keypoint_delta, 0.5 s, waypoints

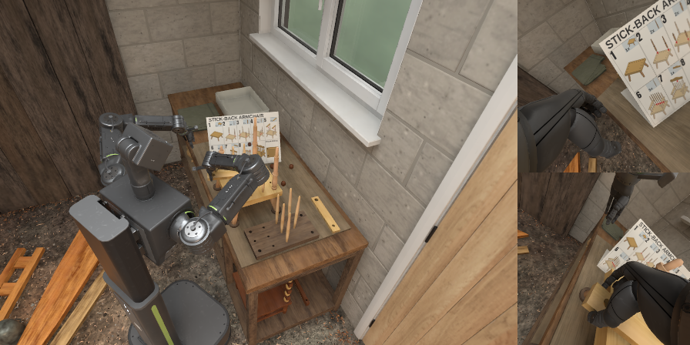R -217 1055 1116, 0 100 0, -15 0 99, 28, tips 12 11 105, 13 65 105, 5 37 52, -9 36 47, -18 35 42. L -340 1026 1335, 20 98 -7, 13 -10 -99, 52, tips 13 -7 104, 17 -72 105, 3 -72 105, -10 -72 102, -23 -74 92. Base. Camera 1243, 1 68 73, 100 -2 0

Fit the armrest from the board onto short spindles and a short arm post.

R500497499500499492498499509t500494500i500509500m500499510r500498507l500499506 L500500500501500496500500504t500500500i500500500m500500500r500500500 B500500500
